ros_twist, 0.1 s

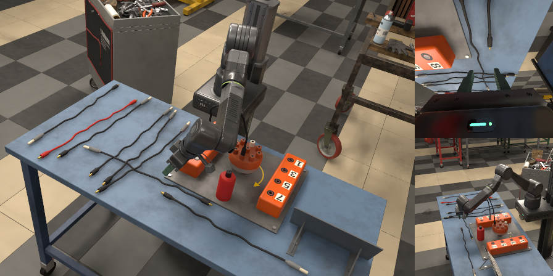R 712 86 122, -6 -45 -89, 100 -5 -4, 46. Base. Camera 1569 529 1028, -73 -29 -62, -46 88 14

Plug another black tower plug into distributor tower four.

twist: {linear: {x: 0.057, y: 0.046, z: -0.154}, angular: {x: -0.66, y: -0.09, z: -0.01}}
gripper: {position: 0.046}
cmd_vel: {linear: {x: 0.000, y: 0.000}, angular: {z: 0.00}}
